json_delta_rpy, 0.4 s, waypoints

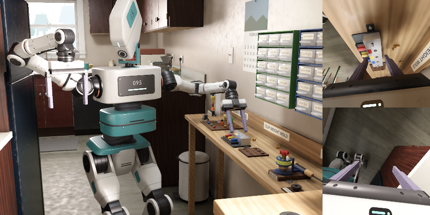R 281 -383 276, 0 0 -100, 0 -100 0, 128. L 378 465 63, 53 -22 -82, 39 92 0, 64. Base. Camera 1605 -788 510, -83 53 -19, 54 84 -1

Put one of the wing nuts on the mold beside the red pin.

{"right": {"position": {"x": 0.0, "y": 0.1, "z": 0.1}}, "left": {"position": {"x": 16.0, "y": 53.4, "z": 8.3}, "rotation": {"roll": 5.8, "pitch": 12.1, "yaw": -30.2}}, "base": {"forward": 0.3, "left": 0.0, "turn_left": 0.0}}
